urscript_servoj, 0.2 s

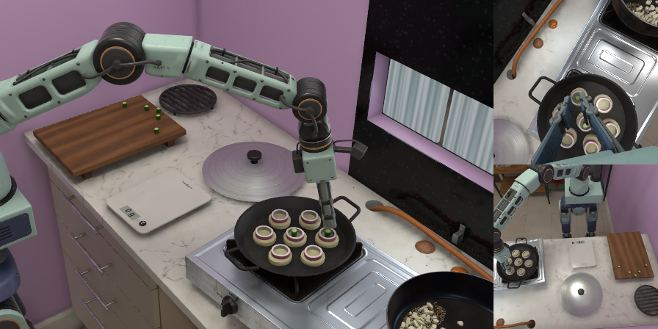R joints 36 57 -4 53 4 59 -1, 599 -439 182, 17 -12 -98, -62 -78 -1, 20. Torso joints 445. Base. Camera -231 -1235 1101, 50 65 -57, 80 -60 2
servoj([0.6313, 0.9863, -0.0628, 0.9242, 0.0691, 1.0224, -0.0210])
rq_move(219)
set_torso([0.445])
set_base([0.000, 0.000, 0.0000])

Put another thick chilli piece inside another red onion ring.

servoj([0.5831, 0.8875, -0.0639, 1.0492, 0.0588, 1.0011, -0.0043])
rq_move(208)
set_base([0.000, 0.000, 0.0001])
